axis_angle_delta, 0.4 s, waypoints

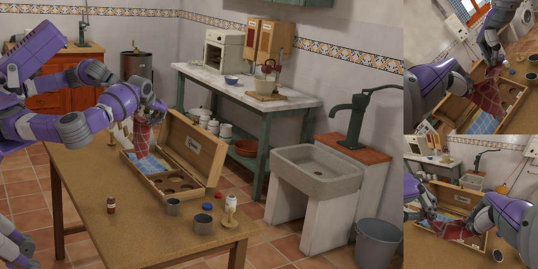R 564 -251 338, -3 46 -89, 100 6 -1, 0, tips 14 36 123, 21 47 125, 3 45 124, -13 47 121. L 537 -151 351, 31 -8 -95, -87 37 -31, 0, tips 13 -43 124, 22 -50 126, 7 -51 127, -13 -47 122. Base. Camera -56 -1684 877, 48 80 -35, 87 -49 8

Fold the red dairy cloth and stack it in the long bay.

right position: -0.7 0.4 -0.5; rotation: 0.98 0.06 0.16 5.5; thumb: 0.5 2.8 -1.3; index: -0.2 -1.9 -1.0; middle: 0.2 -0.7 -0.5; ring: 0.0 0.1 0.0
left position: -0.1 0.5 1.1; rotation: 0.96 -0.05 -0.28 11.8; gripper: 0.0; thumb: 0.7 -3.2 -1.6; index: -0.3 2.1 -1.1; middle: -0.3 1.4 -0.7; ring: 0.0 0.0 0.0
base: 0.0 0.0 0.0
